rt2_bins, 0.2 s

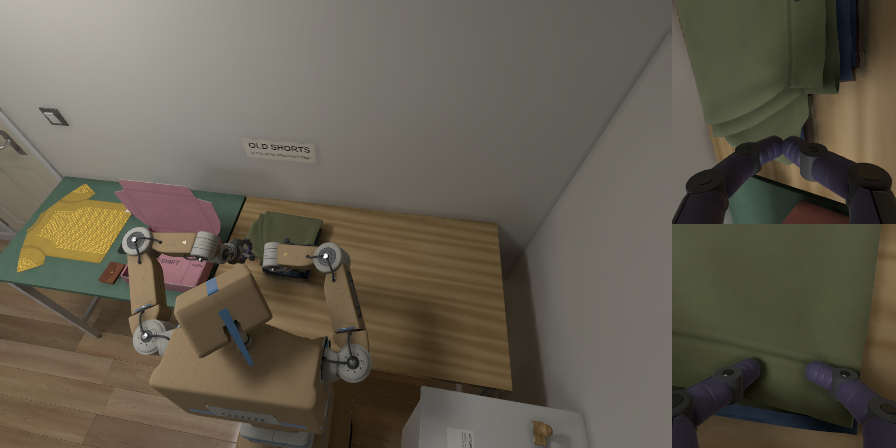R 467 13 869, 50 2 -87, 4 -100 0, 33, tips 0 -26 145, 0 24 147. L 457 175 946, 58 -11 -81, -80 14 -59, 0, tips 0 6 144, 0 -7 147. Base. Camera -260 -322 2144, 59 12 -80, 14 -99 -5

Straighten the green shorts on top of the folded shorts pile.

0 128 127 128 128 128 128 179 128 128 128 128 129 127 128 128 128 128 128 128 255 128 128 128 128 128 128 128 128 128
